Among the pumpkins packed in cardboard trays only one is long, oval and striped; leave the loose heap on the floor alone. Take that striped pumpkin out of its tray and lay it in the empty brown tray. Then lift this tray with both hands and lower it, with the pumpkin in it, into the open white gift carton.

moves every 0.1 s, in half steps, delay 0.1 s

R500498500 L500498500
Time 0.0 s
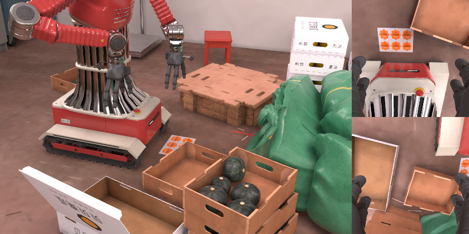C527 R443667628500600500532500595126t518426647i518574647m482574647r482426647e368584603 L500679702500600500468500405126t518574647i518426647m482426647r482574647e494638781

R498502501 L498502501e486512497
R498514501e503508498 L497514499e461536493
R498528501501500502500e507518495 L496530501e445556487
R498540501e508528497 L497542502501500502500e440564483
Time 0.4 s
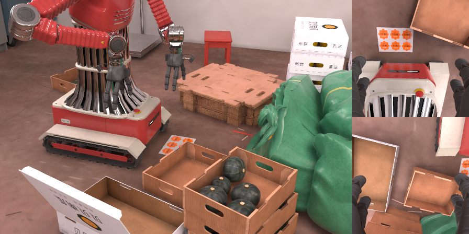C527 R442671628499600500532500595126t518426647i518574647m482574647r482426647e369586602 L499683702499600500468500405126t518574647i518426647m482426647r482574647e487645780

R498550501e508534497 L497552502e437566483
R498548501e504536499 L497548499e447560483
R497540499e501536502 L499540498e461554486
R498536501500500500500e499538506 L500536500e468550486
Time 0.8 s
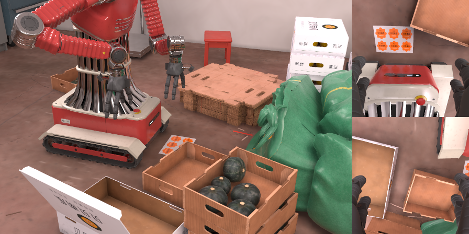C527 R442683628499600501532500595126t518426647i518574647m482574647r482426647e370594602 L499695702498600500468500405126t518574647i518426647m482426647r482574647e476658776

R500536500e501538504 L500534500e468548486
R500538500e501538504 L500538500e468548486
R496542501501500502500e502536503 L500538500e493546497
R490544502501500504500e506536501 L500536500e525544507
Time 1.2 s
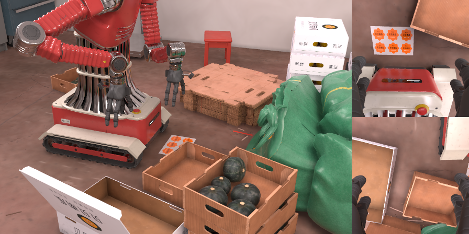C527 R441691628498600501532500595126t518426647i518574647m482574647r482426647e371602602 L499703702498600500468500405126t518574647i518426647m482426647r482574647e471669774

R486546505502500506500e508534497 L502534499e541540513
R485544506503500508500e508534497 L503534501e540540512
R490530502502500506500e503530501 L504520499499500498500e531540506
R494512502e499518503 Le518524502
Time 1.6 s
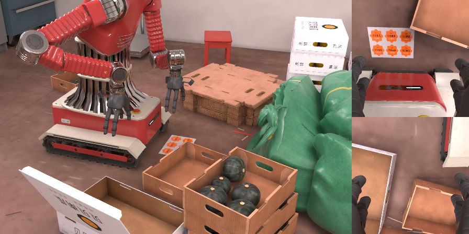C527 R439700629493600502532500595126t518426647i518574647m482574647r482426647e372609602 L500710702500600500468500405126t518574647i518426647m482426647r482574647e479677776

hold
hold
hold
L500500500
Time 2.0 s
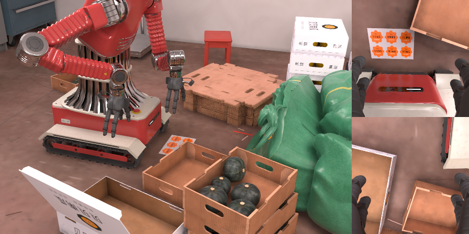C527 R439701629493600502532500595126t518426647i518574647m482574647r482426647e372609603 L500710702500600500468500405126t518574647i518426647m482426647r482574647e480678776

hold
Re486516515
Re475538534
Re472548544
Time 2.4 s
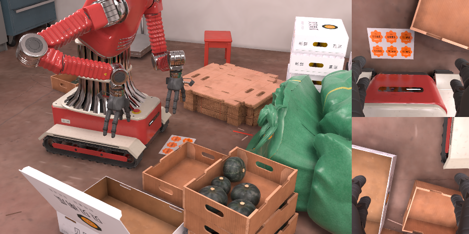C527 R439701629493600503532500595126t518426647i518574647m482574647r482426647e369613606 L500710702500600500468500405126t518574647i518426647m482426647r482574647e480678776

Re473550548
Re474554554
Re477556558
Re482556559
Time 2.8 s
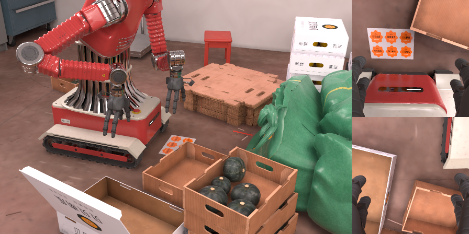C527 R438701629493600503532500595126t518426647i518574647m482574647r482426647e363625618 L500710702500600500468500405126t518574647i518426647m482426647r482574647e480678776

Re490552556
Re494552558
Re496554561
R500498500e502554562
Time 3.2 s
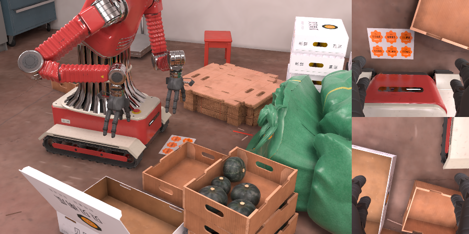C527 R438701629493600503532500595126t518426647i518574647m482574647r482426647e361636631 L500710702500600500468500405126t518574647i518426647m482426647r482574647e480678776

Re504540548
hold
hold
hold
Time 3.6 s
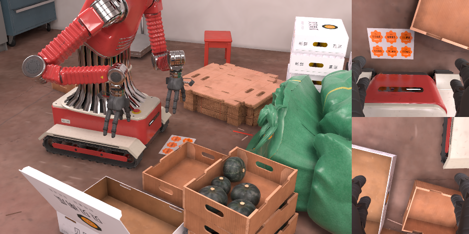C527 R439701629493600503532500595126t518426647i518574647m482574647r482426647e361641637 L500710702500600500468500405126t518574647i518426647m482426647r482574647e480678776

hold
R514492495499502498500t500503500i500497500m500497500r500503500 L503502498500512500500t500497500i500503500m500503500r500497500
R531484488t500507500i500494500m500494500r500506500 L508508494500528500500t500493500i500507500m500507500r500493500
R553476478496504498500t500509500i500491500m500491500r500509500e547506431 L514516493500546500500t500491500i500509500m500509500r500491500
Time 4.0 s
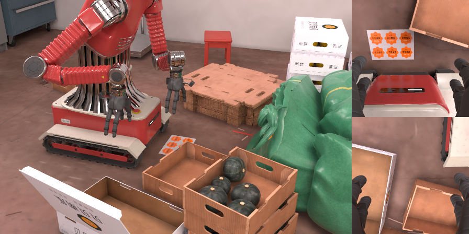C527 R442699628493600502533500595125t518430647i518570647m482570647r482430647e364643634 L501711701500600500459500409125t518570647i518430647m482430647r482570647e482678776

R570468471493506497500t500510500i500490500m500490500r500510500e565484390 L520522491500562500500t500490500i500510500m500510500r500490500
R583464469495508496500t500509500i500491500m500491500r500509500e580466374 L525526487500572500500t500491500i500510500m500510500r500490500
R589464467495508496500t500503502i500492502m500492502r500508502e589458380 L525526487500576500500t500493500i500511500m500511500r500489500
R593464462494508495500t500494500i500501500m500501500r500499500e594472408 L525528487500578500500t500495500i500511500m500511500r500489500
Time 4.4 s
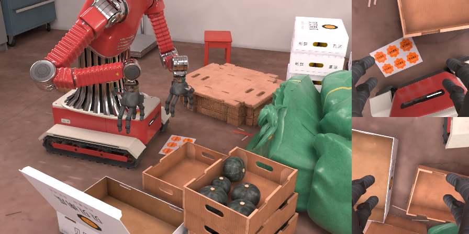C527 R459693621495600497538504592102t518441647i518559647m482559647r482441647e381637609 L506717698500600501419501442100t518558647i518443647m482443647r482557647e495675777

R593468465495508493500t500496499i500499499m500499499r500501499e592472426 L524526486498576501500t500495500i500511500m500511500r500489500
R591470466495508493500t500502499e591462432 L525526487498574501500t500494500i500511500m500511500r500489500
R584474466494508495500t500506499e581482456 L524524488498570501500t500493500i500511500m500511500r500489500
R584480466494508495500t500512501i500488501m500488501r500512501e576520486 L524522488500570500500t500492500i500511500m500511500r500489500
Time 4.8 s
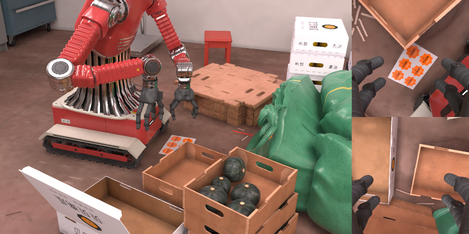C527 R479687613498600493544507590102t518440647i518558647m482558647r482442647e401632595 L511723695500600500400500494079t518551647i518456647m482456647r482544647e506670777

R591484466495508493500t500501500i500501500m500501500r500499500 L524524488500574500500t500491500i500512500m500512500r500488500
R592488468495508493500t500501500i500498500m500498500r500502500e582526499 L524526488500574500500t500491500i500512500m500512500r500488500
R596494463494508495500t500497499i500505499m500505499r500495499e585518497 L525528487500576500500t500491500i500512500m500512500r500488500
R598502462491508494500e585524507 L527526486498578501500t500491500i500512500m500512500r500488500
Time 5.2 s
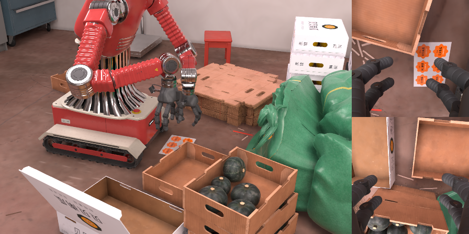C527 R500685605501599489550509586096t518443647i518555647m482555647r482445647e420638595 L517730693501600501413500549054t518540647i518470647m482470647r482530647e515664774

R594508464493508493500i500503500m500503500r500497500 L527524486498578501500t500491500i500506500m500506500r500494500
R597516464493510493500 L527526486497580499500t500490500i500505500m500505500r500495500
R596524463493510493500 L525528487496580501500t500489500
R594528464493508493500 L525528487496580501500t500497499i500506499m500506499r500494499e526476485
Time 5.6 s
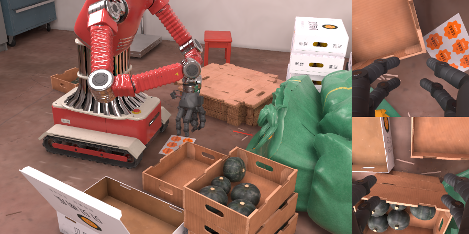C527 R521689596503599484556512582099t518442646i518558647m482558647r482442647e438643599 L522736690500600499455501589034t518527647i518478647m482478647r482522647e520659770

R593530465493508493500 L525526487494578499500t500490497i500516495m500516495r500484495e525476483
R593536465491508494500 L527526486493580500500t500497500i500499500m500499500r500501500
R591540463491508494500 L525526487493580500500t500495499i500503499m500503499r500497499
R585538468494508495500 L525524487493576500500t500501501i500491502m500491502r500509502
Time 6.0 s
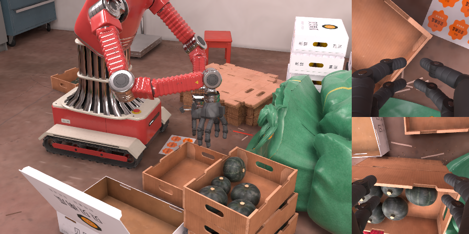C527 R541697588505598478561514578100t518442646i518558647m482558647r482442647e456645605 L528743687499600495514505599022t518521646i518483645m482483645r482517645e525655767

R577536471494506495500 L524524488494570502500
R563532476494504495500 L520520491494560502500i500495501m500495501r500505501
R542522483495504496500 L513512494496542501500
R528512491 L508504497497524499500
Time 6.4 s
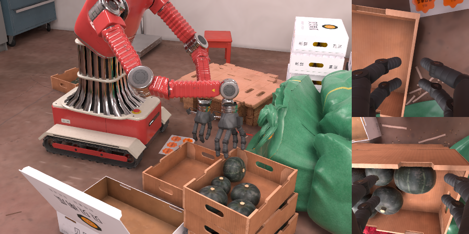C527 R556704582506597475565515574100t518442646i518558647m482558647r482442647e471642612 L533748684495600492556510582027t518522646i518479646m482479646r482521646e525653762

L502500499499510498500
hold
R497498499 L500496500500500500500
hold
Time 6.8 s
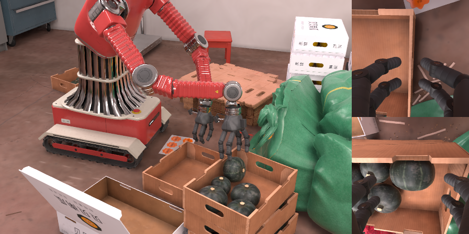C527 R556704582506596474565515574100t518442646i518558647m482558647r482442647e472642613 L533748684495600492558510581027t518522646i518479646m482479646r482521646e525653762

hold
hold
hold
R498494501 L497494499
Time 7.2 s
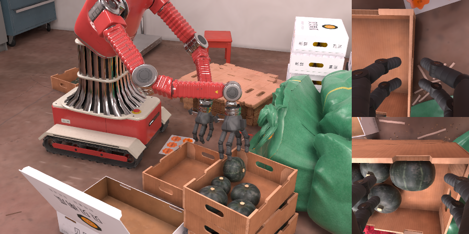C527 R556704582506596474565515574100t518442646i518558647m482558647r482442647e472642613 L533748684495600492558510581027t518522646i518479646m482479646r482521646e525653762

hold
hold
hold
R502508499499500498500 L509508496499500498500
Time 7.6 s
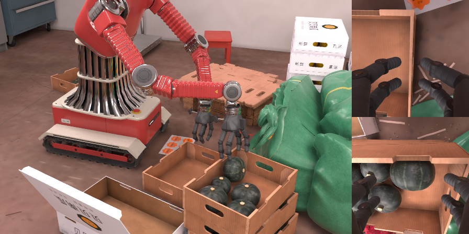C527 R556704582506596474565515574100t518442646i518558647m482558647r482442647e472642613 L533748684495600492558510581027t518522646i518479646m482479646r482521646e525653762

R501522497497502499500 L518522490497500495500
R501540497497502499500 L518536487495500496500
R502548496494502499500 L515542487495500496500
R504548495 L509538489
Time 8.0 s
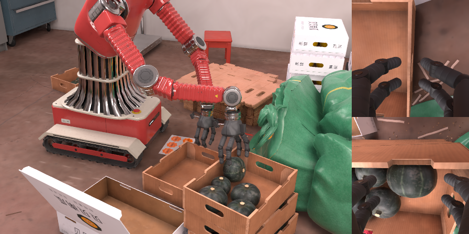C527 R557713581506596472566517573100t518442646i518558647m482558647r482442647e474644616 L536755682497599489558511581027t518522646i518479646m482479646r482521646e521655757

R503540493497500499500 L504530492
R501530494497500499500 L502526496
R500526493 L501524497
R501520494 L499512498
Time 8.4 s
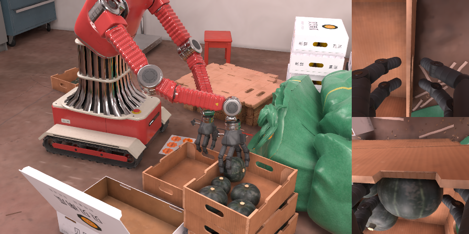C527 R557721580506595470566518572100t518442646i518558647m482558647r482442647e477644619 L537762681497599489558510581027t518522646i518479646m482479646r482521646e516656750

R501516494
R502508496
hold
hold
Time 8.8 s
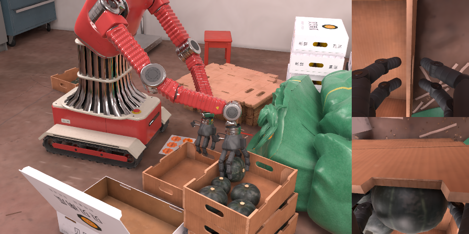C527 R558724579506595470566518573100t518442646i518558647m482558647r482442647e479644621 L537763680498599489558510581027t518522646i518479646m482479646r482521646e515656750

hold
Rt500504500i500499500m500499500r500501500 Lt500499500i500501500m500501500r500499500
Rt500507500i500495500m500495500r500505500 Lt500496500i500504500m500504500r500496500
Rt500510500i500492500m500492500r500508500
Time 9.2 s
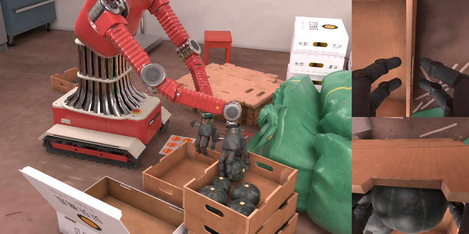C527 R558724579506595470566518572095t518446646i518557647m482557647r482443647e479644621 L537763680498599489558510581025t518521646i518480646m482480646r482520646e515656750

Rt500509500i500490500m500490500r500510500 Lt500496500i500504500m500504500r500496500
R498496501t500495500i500489500m500489500r500511500 Lt500496500i500504500m500504500r500496500
Ri500501500m500501500r500511500 Lt500496500i500504500m500504500r500496500
Rt500502500i500494500m500494500r500506500 Lt500496500i500504500m500504500r500496500
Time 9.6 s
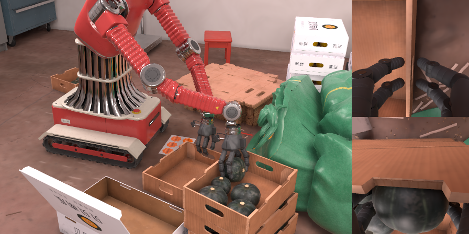C527 R557724579506595470566518572088t518445647i518549647m482550647r482451647e478644621 L537763680498599489558510581015t518515646i518484646m482484646r482516646e515656750

Rt500516500i500478498m500478498r500522498 Lt500496500i500505500m500505500r500495500
Rt500526499i500462494m500462494r500536494 Lt500496500i500505500m500505500
Rt500526497i500460492m500460492r500541491 Lt500496500i500505500m500505500r500495500
Lt500496500i500505500m500505500r500495500
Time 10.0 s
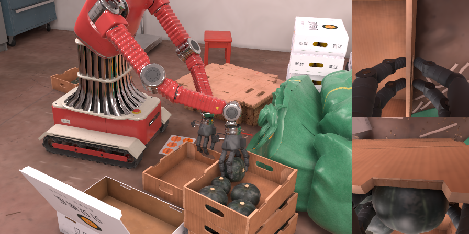C527 R557724579506595470567518572080t519451646i518548647m482547647r482453646e479644621 L537763680498599489558510581004t518510646i518490647m482490647r482510647e515656750

Ri500460492 Lt500496500i500505500m500505500r500495500
Rt500523498r500540492 Lt500496498i500506497m500506497r500494497
Lt500488494i500519490m500519490r500481490
Lt500479488i500530481m500530481r500470481
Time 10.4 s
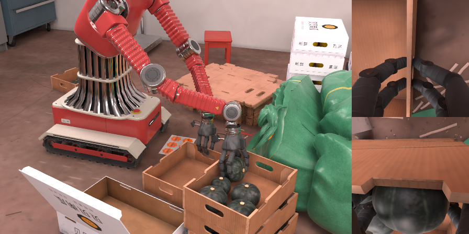C527 R557724579506595470566518572080t519451646i518548647m482547647r482453646e479644621 L537763680498599489558510581001t518508646i518492646m482492646r482508646e515656750

Lt500477487i500533479m500533479r500468479
Lt500478487
Lr500469480
hold
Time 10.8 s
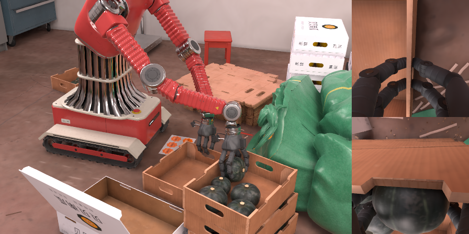C527 R557724579506595470566518572080t519451646i518548646m482547647r482453646e479644621 L537763680498599489558510581000t518507645i518492646m482492646r482507645e515656750

hold
R502484499 L498482497504500495500
R503470498 L493466497507500493500
R507450495 L494456516512498492500e534486528
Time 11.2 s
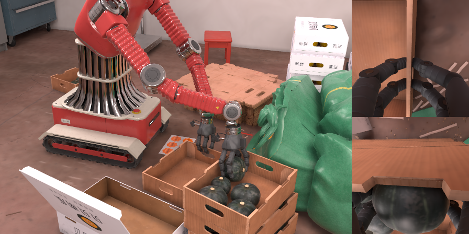C527 R558720579506595470566518572081t519451646i518548647m482547647r482453646e478643620 L536758681501600493558505581000t518507645i518492646m482492646r482507646e517655751

R507438495 L495458542512498492500e541486549
R503418498 L498474567507496495500e537494571
R499404503 L501488582502494499500e530502586
R495404521500498500500 L501496589500494500500e527504591
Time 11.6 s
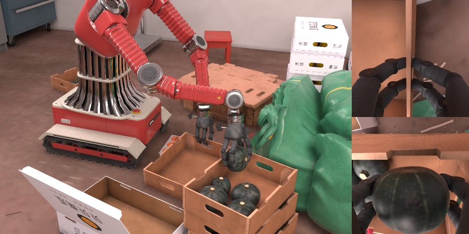C527 R559705578507595470566518572081t519451646i518548647m482547647r482453646e475641615 L536754694505600497556500583000t518507645i518492646m482492646r482508646e525654766

R488418542500494500500 L500498588498494501500e520500586
R480444570500492500500 L503498588500494500500e515496585
R476470592500490500500 L502496591501494502500
R475494600501488502500 L502498587501494502500
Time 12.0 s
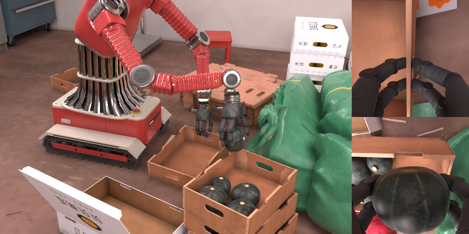C527 R555694592509595470562518576081t519451646i518548647m482547647r482453646e468644612 L536754713504600497552500585000t518507645i518492646m482492646r482507646e529653785

R474496603500488500500 L504498590500492500500
R473498601500488500500 L501496589500494500500
R472502604501486502500 L502498591500494500500
R472504604503486501500 L502498591500494500500e496480576
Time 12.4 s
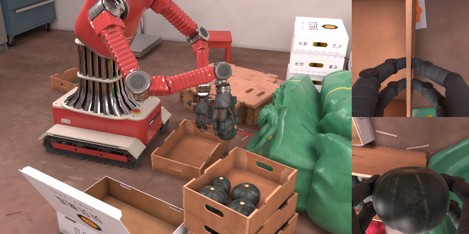C527 R550694615511595471554519582081t519451646i518548647m482547647r482453646e464650615 L537754732504600498547500588000t518507645i518492646m482492646r482507646e529651803

R475508600502488499500t499523498i501461492m501461492r501539492 L502496587500494500500e496478571
R473514601500488500500 L502496591500494500500e491476572
R476516599501488502500 L503498588498492501500e488476567
R475524598501488502500i501460492m501461492r501539492 L503502585498494501500
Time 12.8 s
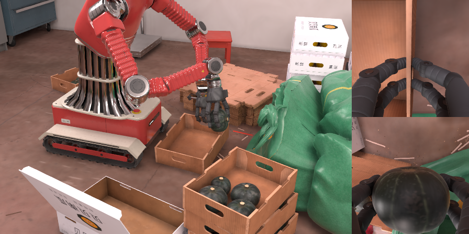C527 R544699639514595473546518587081t519451646i518548646m482547647r482453646e462656621 L538754754504600497542501591000t518507645i518492646m482492646r482507646e527645818

R475532598500488500500 L503510578497494502500
R476536592500490500500 L503524554492496503500
R477538589500490500500i501460492m501461492r501539492 L505534528488498504500
R477544589502488499500i501460492m501461492r501539492 L504530512489500505500
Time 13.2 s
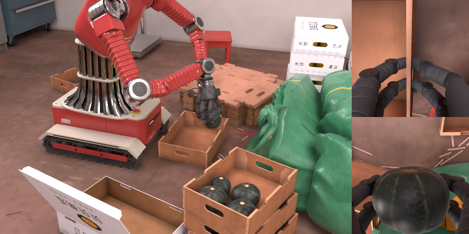C527 R539708659517595473538519590081t519451646i518548647m482547647r482453646e461662630 L539761764501600491540507591000t518507645i518492646m482492646r482507646e523644826

R477546589503488501500i501460492m501461492r501539492 L505518507492500503500
R478544588501490502500i501461492m501461492r501539492 L502506503
R477546589500488500500i501460492m501461492r501539492
R477546589502488499500i501460492m501461492r501539492
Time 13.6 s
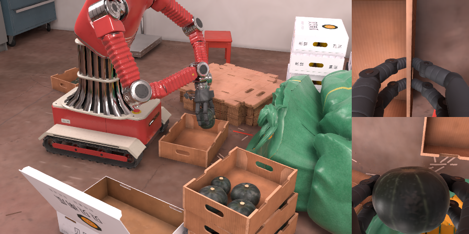C527 R534719678518595475530518594081t519451646i518548647m482547647r482453646e460668640 L539762765500599489540510591000t518507645i518492646m482492646r482507646e523644826

R475546590500490500500i501460492m501461492r501539492
R477544589500490500500i501461492m501461492r501539492
R477544586500488500500i501461492m501461492r501539492
R477544586502488499500i501460492m501461492r501539492
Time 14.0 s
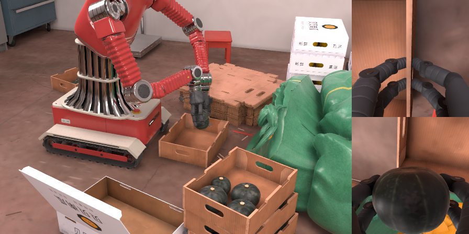C527 R530729695520595476524519595081t519451646i518548646m482547647r482453646e460671652 L539762765500599489540510591000t518507645i518492646m482492646r482507646e523644826

R477544589502488499500i501460492m501461492r501539492e503510554
R478542584500490500500i501460492m501461492r501539492e505506553
R481536571500492500500i501461492m501461492r501539492
R484526555502492499500i502461492m502461492r501539492
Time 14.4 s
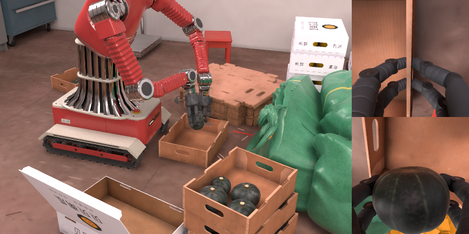C527 R525739713522595478516519597081t519451646i518548646m482547647r482453646e460673664 L539762765500599489540510591000t518507645i518492646m482492646r482507646e523644826

R490516538i502460492m502461492r502539492
R494506519i502460492m502461492r502539492
R497496507i502460492m502461492r502539492
Ri502461492m502461492r502539492
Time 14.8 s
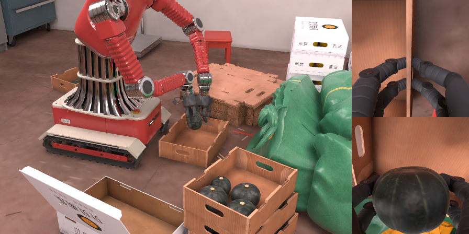C527 R524742718523595479514518597081t519451646i518548646m482547647r482453646e460673668 L539762765500599489540510591000t518507645i518492646m482492646r482507646e523644826

Ri502461492m502461492r502539492
R500498500i502460492m502461492r502539492
R500512500i502460492m502461492r502539492
R500528500i502460492m502461492r502539492
R497550499500498500500i502461492m502461492r502539492
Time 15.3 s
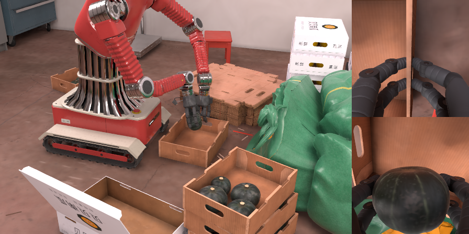C527 R524746718522595479515518597081t519451646i518548647m482547647r482453646e460673669 L539762765500599489540510591000t518507645i518492646m482492646r482507646e523644826

R497568499i502461492m502461492r502539492
R497576499i502461492m502461492r502539492
R498570501501500502500i502460492m502461492r502539492
R498558501i502460492m502461492r502539492
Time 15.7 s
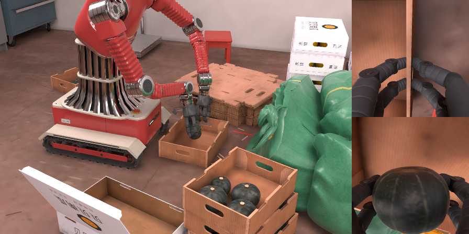C527 R524761718522595479514518597081t519451646i518548646m482547647r482453646e460673675 L539762765500599489540510591000t518507645i518492646m482492646r482507646e523644826

R500540500i502461492m502461492r502539492
R500524500i502461492m502461492r502539492
R500514500i502460492m502461492r502539492
R500504500i502460492m502461492r502539492
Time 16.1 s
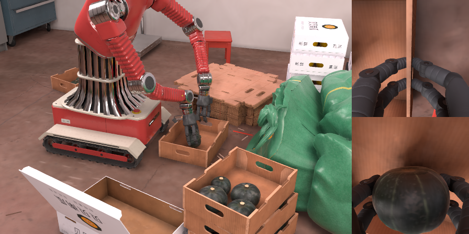C527 R524770718522595479514518597081t519451646i518548646m482547647r482453646e462672680 L539762765500599489540510591000t518507645i518492646m482492646r482507646e523644826

R500498500i502460492m502461492r502539492
Ri502460492m502461492r502539492
Ri502460492m502461492r502540492
R499500498t499517500i502469496m502470496r502530496 Lt500484492i500526485m500525486r500476487
Rt500506500i501489500m501490500r501511500 Lt500494497i500509496m500509496r500491496
Rt500499500i500500501m500500501r500500501 Lt500501500i500500501m500500501r500500501
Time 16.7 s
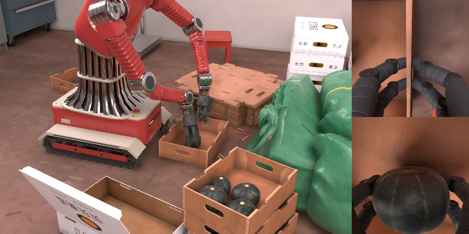C527 R524770718522595480514518597084t519449646i518550647m482549647r482451647e462672680 L539762765500599489540510591002t518509646i518491647m482491647r482509647e523645826

Ri500501500m500501500r500499500 Li500499500m500499500r500500499
Lr500500499
Rt500500501i500500499m500500499 Lt500500499i500500499m500500499r500500499
R498498501t500498500i500502500m500502500r500498500 Lt500502499i500498499m500498499r500502499
Rt500494500i500506500m500507500r500492500 Lt500507500i500492500m500492500r500507500
Rt500490499i500509500m500511500r500488500 Lt500511501i500489500m500489500r500510500
